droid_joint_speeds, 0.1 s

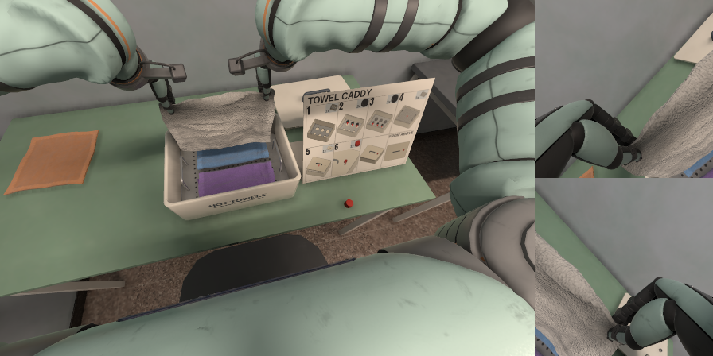R joints 90 56 -64 122 99 -110 120, 456 -95 1119, 0 0 -100, 100 1 0, 1, tips 12 29 105, 18 42 105, 6 43 106. L joints 90 58 -64 124 100 -111 120, 455 110 1120, 0 1 -100, -100 -1 0, 1, tips 13 -29 106, 18 -44 106, 7 -42 105. Torso joints 293. Base. Camera 98 -15 1403, 45 -12 -89, -22 -97 2

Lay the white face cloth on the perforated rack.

[-0.03, -0.03, -0.02, -0.01, -0.05, 0.01, 0.00, 1.00, 0.000, 0.000, 0.000, 0.000, 0.000, 0.000, 0.000, 0.000, 0.000, -0.04, -0.01, -0.01, 0.00, -0.05, 0.02, -0.01, 1.00, 0.000, 0.000, 0.000, 0.000, 0.000, 0.000, 0.000, 0.000, 0.000, 0.000, 0.000, 0.000, 0.00]
